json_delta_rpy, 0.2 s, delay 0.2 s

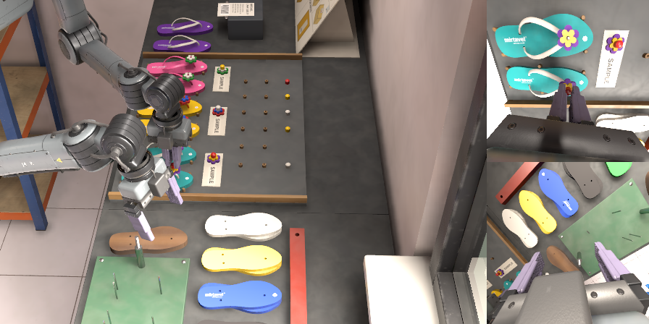R 545 -89 1005, 24 8 -97, 1 -100 -8, 94. L 391 162 880, 0 0 -100, 95 31 0, 11. Base. Camera 1195 -847 2080, -37 62 -69, 87 50 -1

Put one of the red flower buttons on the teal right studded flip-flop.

{"left": {"grip": 0.28}}
